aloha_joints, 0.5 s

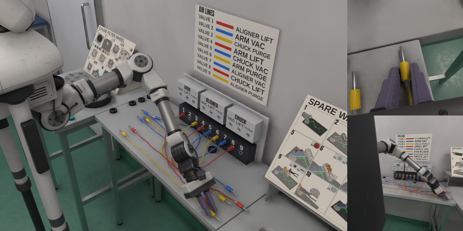R joints 4 104 124 110 132 14 -53, 517 -497 16, -6 -70 -71, -100 9 0, 17. Torso joints 687. Camera -101 -963 917, 57 60 -55, 72 -69 -1
[0.064, 1.809, 2.157, 1.921, 2.296, 0.241, -0.924, 0.16, 0.687]

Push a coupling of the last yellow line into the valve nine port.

[0.064, 1.806, 2.157, 1.920, 2.298, 0.242, -0.923, 0.01, 0.687]
